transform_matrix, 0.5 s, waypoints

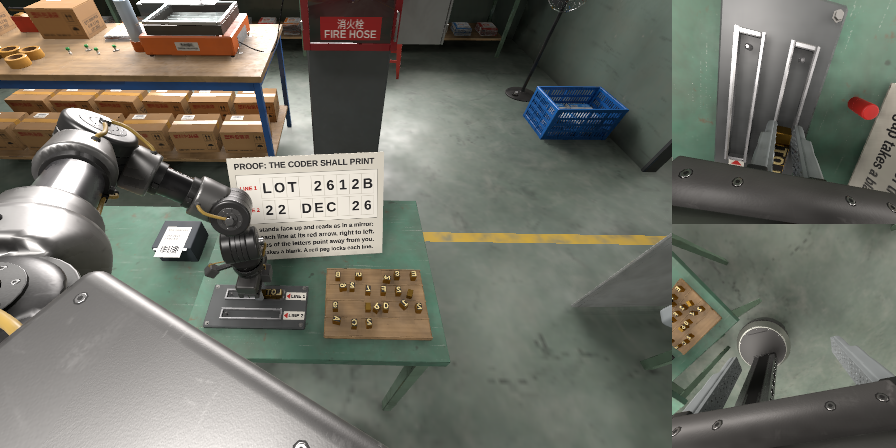R 440 -317 396, 0 0 -100, 0 -100 0, 110. L 350 386 28, 0 0 -100, 89 45 0, 19. Base. Head 28 50. Camera 118 37 743, 57 30 -77, 47 -88 0
right matrix: 1.000 0.000 0.000 0.440 0.000 -1.000 0.000 -0.317 0.000 0.000 -1.000 0.396; gripper: 0.110
left matrix: -0.447 0.895 -0.004 0.350 0.895 0.447 0.004 0.386 0.005 -0.002 -1.000 0.028; gripper: 0.019
base: 0.000 0.000 0.000
head: 0.487 0.871

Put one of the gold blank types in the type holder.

right matrix: 1.000 0.000 0.000 0.441 0.000 -1.000 0.000 -0.318 0.000 0.000 -1.000 0.395
left matrix: -0.447 0.895 -0.001 0.351 0.895 0.447 -0.003 0.384 -0.002 -0.002 -1.000 0.027; gripper: 0.030
base: 0.000 0.000 -0.001
head: 0.485 0.871
